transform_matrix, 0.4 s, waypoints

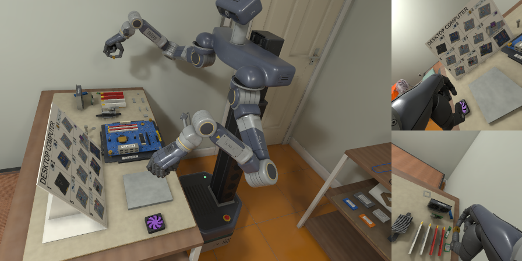R 504 -436 289, 1 0 -100, 95 -32 1, 4, tips 17 33 106, 18 59 108, 7 45 63, -10 43 56, -22 42 51. L 433 349 182, 0 0 -100, -100 1 0, 10, tips 18 -29 107, 17 -64 108, 6 -44 74, -10 -40 66, -22 -39 59. Base. Camera 617 903 797, -37 -73 -58, -92 36 14
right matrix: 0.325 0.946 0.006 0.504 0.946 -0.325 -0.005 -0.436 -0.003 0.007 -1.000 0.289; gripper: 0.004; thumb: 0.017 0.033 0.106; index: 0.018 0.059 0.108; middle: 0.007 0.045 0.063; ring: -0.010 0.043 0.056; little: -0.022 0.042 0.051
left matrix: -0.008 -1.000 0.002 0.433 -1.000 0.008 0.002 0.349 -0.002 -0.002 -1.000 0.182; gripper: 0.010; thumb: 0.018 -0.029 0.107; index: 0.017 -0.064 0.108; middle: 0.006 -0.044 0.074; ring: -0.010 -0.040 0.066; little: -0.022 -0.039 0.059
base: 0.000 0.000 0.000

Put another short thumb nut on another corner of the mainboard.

right matrix: 0.089 0.996 0.012 0.537 0.996 -0.089 0.000 -0.325 0.001 0.011 -1.000 0.209; gripper: 0.000; thumb: 0.017 0.038 0.104; index: 0.019 0.051 0.104; ring: -0.010 0.043 0.055
left matrix: -0.008 -1.000 0.002 0.433 -1.000 0.008 0.001 0.349 -0.001 -0.002 -1.000 0.182; little: -0.021 -0.039 0.059
